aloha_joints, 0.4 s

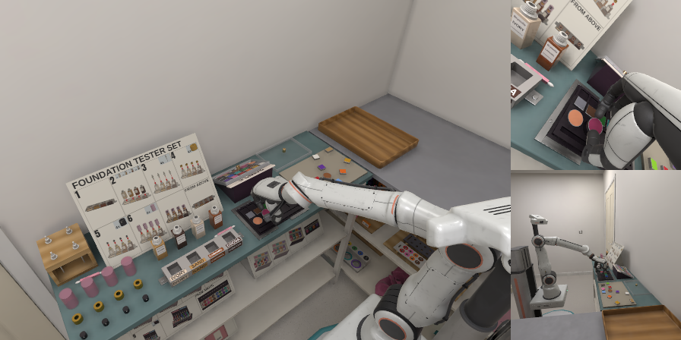R joints -11 -13 125 -35 33 20, 569 61 24, 10 -11 -99, 99 -1 10, 14, tips 24 41 155, 25 90 157, 9 64 89, -14 60 80, -31 60 72. Torso joints 296. Base. Camera -45 585 930, 60 -46 -66, -61 -79 0
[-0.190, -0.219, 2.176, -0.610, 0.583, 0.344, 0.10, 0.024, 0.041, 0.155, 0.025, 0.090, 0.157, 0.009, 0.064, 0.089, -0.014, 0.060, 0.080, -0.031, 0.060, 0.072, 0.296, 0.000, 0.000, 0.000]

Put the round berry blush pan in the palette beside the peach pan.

[-0.190, -0.214, 2.189, -0.621, 0.564, 0.367, 0.00, 0.025, 0.049, 0.151, 0.027, 0.082, 0.154, 0.009, 0.064, 0.089, -0.014, 0.060, 0.079, -0.031, 0.059, 0.073, 0.296, 0.000, 0.000, 0.000]
